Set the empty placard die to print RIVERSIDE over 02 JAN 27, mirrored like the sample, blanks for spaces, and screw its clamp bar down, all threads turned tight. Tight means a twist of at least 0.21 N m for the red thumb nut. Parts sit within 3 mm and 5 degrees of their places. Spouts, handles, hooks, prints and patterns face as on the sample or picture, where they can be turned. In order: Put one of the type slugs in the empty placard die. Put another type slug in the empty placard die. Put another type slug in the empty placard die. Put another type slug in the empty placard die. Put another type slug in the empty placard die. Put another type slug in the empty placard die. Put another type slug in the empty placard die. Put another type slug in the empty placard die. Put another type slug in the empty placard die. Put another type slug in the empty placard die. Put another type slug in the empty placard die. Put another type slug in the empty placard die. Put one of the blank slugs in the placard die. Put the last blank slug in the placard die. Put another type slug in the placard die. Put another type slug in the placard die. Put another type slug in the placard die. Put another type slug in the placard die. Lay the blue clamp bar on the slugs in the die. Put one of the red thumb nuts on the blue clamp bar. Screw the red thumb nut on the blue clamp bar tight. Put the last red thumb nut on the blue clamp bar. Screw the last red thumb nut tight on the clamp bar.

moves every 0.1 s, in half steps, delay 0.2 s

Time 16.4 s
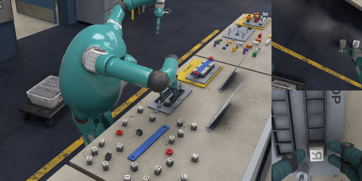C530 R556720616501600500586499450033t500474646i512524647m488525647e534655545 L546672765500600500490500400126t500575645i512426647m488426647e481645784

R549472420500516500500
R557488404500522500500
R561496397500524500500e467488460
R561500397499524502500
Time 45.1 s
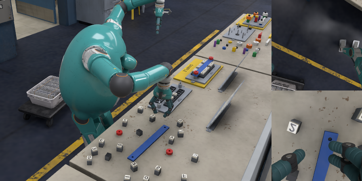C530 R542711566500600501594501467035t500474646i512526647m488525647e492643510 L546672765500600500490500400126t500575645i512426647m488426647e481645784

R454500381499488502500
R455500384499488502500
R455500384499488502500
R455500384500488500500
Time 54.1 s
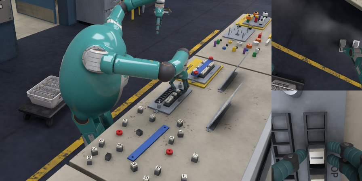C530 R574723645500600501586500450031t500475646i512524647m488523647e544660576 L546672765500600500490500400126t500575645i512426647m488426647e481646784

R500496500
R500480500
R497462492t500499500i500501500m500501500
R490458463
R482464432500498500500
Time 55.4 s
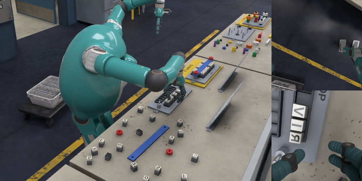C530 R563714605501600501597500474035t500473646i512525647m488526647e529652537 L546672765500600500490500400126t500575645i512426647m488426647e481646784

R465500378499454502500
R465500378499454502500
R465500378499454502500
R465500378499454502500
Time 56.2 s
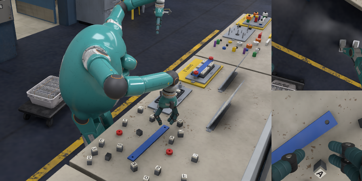C530 R547714552500600501591500541035t500473646i512525647m488526647e487643508 L546672765500600500490500400126t500575645i512426647m488426647e481646784

R465500378500454500500
R465500378500454500500
R465500378500454500500
R465500378500454500500
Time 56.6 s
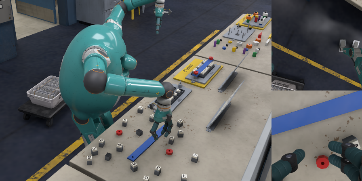C530 R540714525500600501572500569035t500473646i512525647m488526647e470637506 L546672765500600500490500400126t500575645i512426647m488426647e481646784

R465500378499458502500
R464500379499464502500
R466504385500474500500
R468510393498482499500
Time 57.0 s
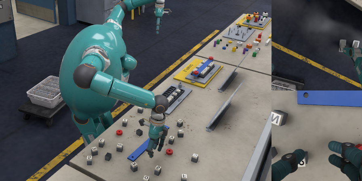C530 R532714498500600501547500588035t500473646i512525647m488526647e462633507 L546672765500600500490500400126t500575645i512426647m488426647e481646784

R477520423
R486526454
R495518479500498500500
hold
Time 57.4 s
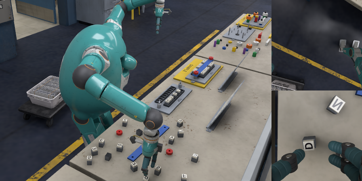C530 R526716476500600500534500594035t500473646i512525647m488526647e462634507 L546672765500600500490500400126t500575645i512426647m488426647e481646784

R500500500
hold
R500502500
R501516503499498502500
R500530504499496502500
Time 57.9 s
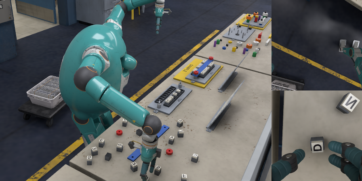C530 R525719473500600500533500594035t500473646i512525647m488526647e463635506 L546672765500600500490500400126t500575645i512426647m488426647e481646784

R501536503
R500534500
R498522499
hold
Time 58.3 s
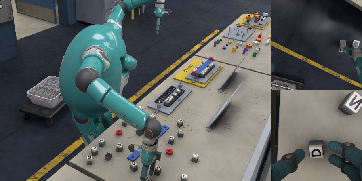C530 R525724474500600500532500595035t500473646i512525647m488526647e464637506 L546672765500600500490500400126t500575645i512426647m488426647e481646784

hold
hold
Rt500506500i500495500m500494500
hold
Rt500506500i500495500m500494500
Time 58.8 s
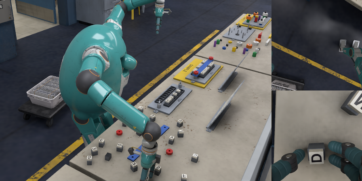C530 R525727474500600500532500595035t500473646i512525647m488526647e465638505 L546672765500600500490500400126t500575645i512426647m488426647e481646784

Rt500506500i500495500m500494500
Rt500501500i500495500m500494500
R500496500t500502499i500499500m500498499
R500478500t500506498i500497499m500496498
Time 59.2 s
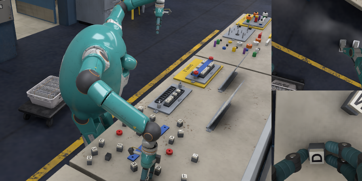C530 R525727474500600500532500595024t500480646i512520647m488520647e465638505 L546672765500600500490500400126t500575645i512426647m488426647e481646784

R503458504t500510496i500495498m500494497
R508440523t500511496i500493497m500492497
R514434546500502500500
R523450580500508500500
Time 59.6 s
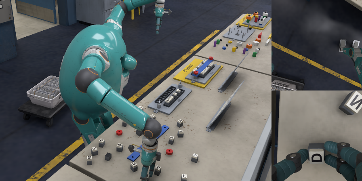C530 R525722474500600500532500595022t500480646i512519647m488519647e464636506 L546672765500600500490500400126t500575645i512426647m488426647e481646784

R532474607500516500500
R537490619500524500500
R537498623500530500500
R537500623500538500500
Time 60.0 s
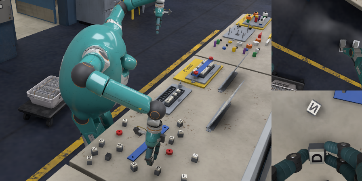C530 R530712490500600499537501593021t500481645i512519646m488519647e461632507 L546672765500600500490500400126t500575645i512426647m488426647e481646784

R537500623501542498500
R538500622501546498500
R538500622502546501500
R537502623502546501500e573534502
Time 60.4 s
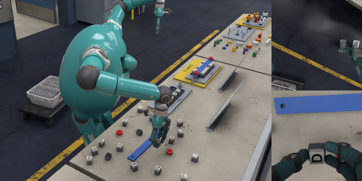C530 R538711517500600499560501580021t500481645i512519646m488519647e466635506 L546672765500600500490500400126t500575645i512426647m488426647e481646784

R537502623501546498500
R537500623501546498500
R537502623501546498500
R537500623501546498500
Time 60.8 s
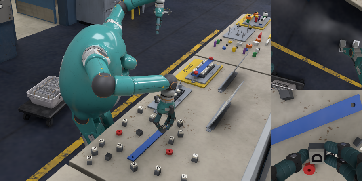C530 R546711543500600500583500556021t500481645i512519646m488519647e481642507 L546672765500600500490500400126t500575645i512426647m488426647e481645784

R537498623503546499500e604528548
R538500622502546501500e604524559
R536500621500546500500e601524569
R537498623501546498500e596520580
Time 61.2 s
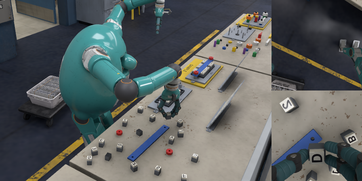C530 R554711570500600501597500525021t500481645i512519646m488519647e503651514 L546672765500600500490500400126t500575645i512426647m488426647e481645784

R537500623501546498500e589518588
R537500623501546498500e580512596
R535502622501544498500
R535500622501542498500
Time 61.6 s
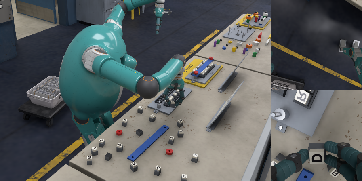C530 R561711597500600501600500491021t500481645i512519646m488519647e524655531 L546672765500600500490500400126t500575645i512426647m488426647e481646784

R535502622500540500500
R537500623501532498500
R536502621501524498500
R531510609501516498500
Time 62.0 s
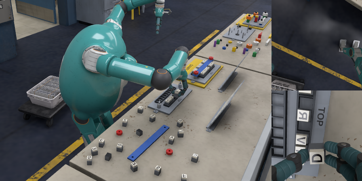C530 R569711624500600500592500461021t500481645i512519646m488519647e539657555 L546672765500600500490500400126t500575645i512426647m488426647e481645784

R525518590501510498500e514502593
R517530554e507508556
R507538522e501516523
R502528501
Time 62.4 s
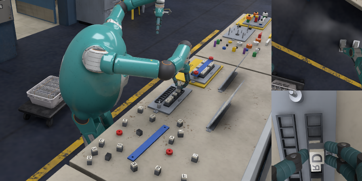C530 R576714647500600500586500448021t500481645i512519646m488519647e544658579 L546672765500600500490500400126t500575645i512426647m488426647e481645784

hold
hold
hold
R500500500
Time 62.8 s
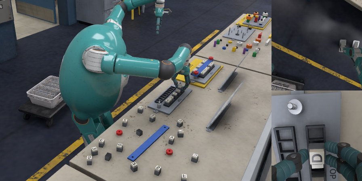C530 R577719650501600501585500448021t500481645i512519646m488519647e544660582 L546672765500600500490500400126t500575645i512426647m488426647e481645784

R499504502502498501500
R501508503
R502508501502498501500
R500508500
R500510500
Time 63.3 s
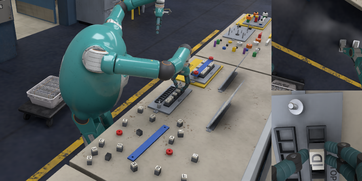C530 R577720650500600502586501449021t500481645i512519646m488519647e544661582 L546672765500600500490500400126t500575645i512426647m488426647e481645784

R500510500
R500510500
R500508500
R500506500
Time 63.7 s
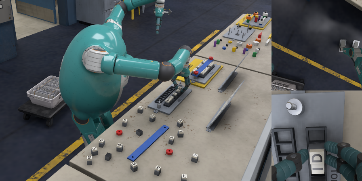C530 R577722650500600502586501449021t500481645i512519646m488519647e544662582 L546672765500600500490500400126t500575645i512426647m488426647e481645784

R500506500
hold
hold
hold
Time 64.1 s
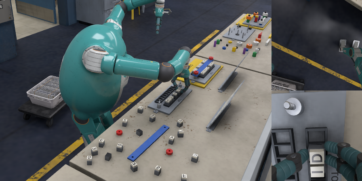C530 R577723650500600502586501449021t500481645i512519646m488519647e544663582 L546672765500600500490500400126t500575645i512426647m488426647e481645784

Rt500505499i500496499m500496499
Rt500499500i500499500m500499500
Rt500499500i500502500m500502500
Rt500498500i500503500m500503500
Rt500497500i500504500m500504500
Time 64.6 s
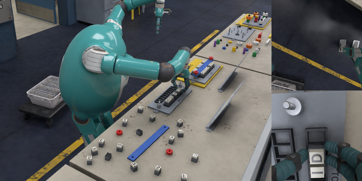C530 R577723650500600502586501449024t500479646i512520647m488520647e544663582 L546672765500600500490500400126t500575645i512426647m488426647e481645784

Rt500496500m500504500
hold
Ri500501500
hold
hold
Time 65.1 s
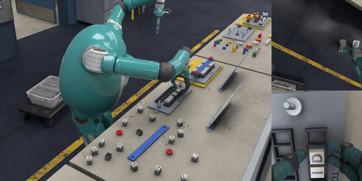C530 R577723650500600502586501449032t500475646i512524647m488524647e544663582 L546672765500600500490500400126t500575645i512426647m488426647e481645784

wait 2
R500490500
R500472500
R499462484t500499500i500502500m500501500
R496462460
R494470429500496500500
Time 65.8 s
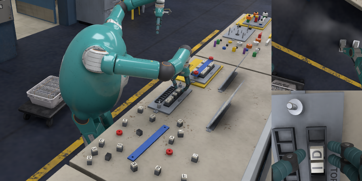C530 R577720650500600502586501449033t500475646i512524647m488525647e544662582 L546672765500600500490500400126t500575645i512426647m488426647e481645784

R490482402500490500500
R488492385499484502500
R488498381499478502500e468492397
R490500382499474502500e462490401
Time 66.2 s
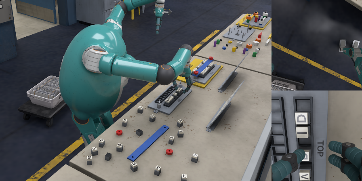C530 R575714633501600502589500454035t500474646i512526647m488526647e542659567 L546672765500600500490500400126t500575645i512426647m488426647e481645784

R489500383499474502500e456492407
R490502382497474501500e450494410
R490500382497474501500e444490417
R489500383499474502500
